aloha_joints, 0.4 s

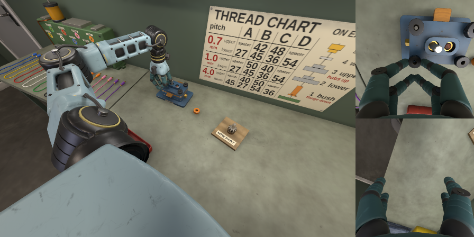R joints 168 50 -147 117 -48 85 172, 376 -249 269, -1 0 -100, 66 75 -1, 112, tips 19 -66 131, 19 66 131, -19 66 131, -19 -66 131. L joints 48 87 -48 94 -92 91 -65, 414 507 90, -1 0 -100, 33 -94 0, 20, tips 19 18 131, 19 -18 131, -19 -6 130, -19 5 130. Torso joints 689. Base. Head 47 52. Camera 104 55 522, 42 44 -79, 73 -68 0
[0.842, 1.523, -0.835, 1.636, -1.601, 1.586, -1.135, 0.18, 0.019, 0.018, 0.131, 0.019, -0.018, 0.131, -0.019, -0.006, 0.130, -0.019, 0.005, 0.130, 2.931, 0.867, -2.570, 2.043, -0.833, 1.491, 3.008, 1.00, 0.019, -0.066, 0.131, 0.019, 0.066, 0.131, -0.019, 0.066, 0.131, -0.019, -0.066, 0.131, 0.689, 0.000, 0.000, 0.000, 0.816, 0.916]

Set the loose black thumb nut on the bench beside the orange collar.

[0.849, 1.521, -0.827, 1.635, -1.601, 1.600, -1.119, 0.05, 0.019, 0.005, 0.126, 0.019, 0.002, 0.123, -0.019, 0.010, 0.121, -0.019, -0.011, 0.122, 2.931, 0.868, -2.571, 2.044, -0.833, 1.491, 3.009, 1.00, 0.019, -0.066, 0.131, 0.019, 0.066, 0.131, -0.019, 0.066, 0.131, -0.019, -0.066, 0.131, 0.689, 0.000, 0.000, 0.000, 0.816, 0.916]
